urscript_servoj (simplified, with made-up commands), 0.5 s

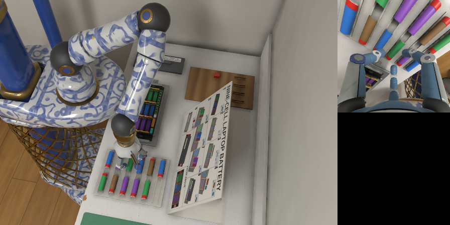R joints -17 56 -65 137 80 51 64, 295 -194 51, 0 2 -100, -99 -12 0, 44, tips 0 -30 147, 26 15 146, -26 15 147. Torso joints 572. Base. Camera 506 -697 1213, -8 53 -85, 99 17 2
servoj([-0.2888, 0.9833, -1.1374, 2.3924, 1.3994, 0.8861, 1.1168])
rq_move(176)
set_thumb([0.000, -0.030, 0.147])
set_index([0.026, 0.015, 0.146])
set_middle([-0.026, 0.015, 0.147])
set_torso([0.572])
set_base([0.000, 0.000, 0.0000])

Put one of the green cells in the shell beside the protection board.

servoj([-0.2558, 1.0103, -1.1178, 2.3855, 1.4408, 0.8825, 1.2055])
set_thumb([0.000, -0.031, 0.147])
set_index([0.025, 0.015, 0.147])
set_middle([-0.025, 0.015, 0.146])
set_base([0.000, 0.000, 0.0002])
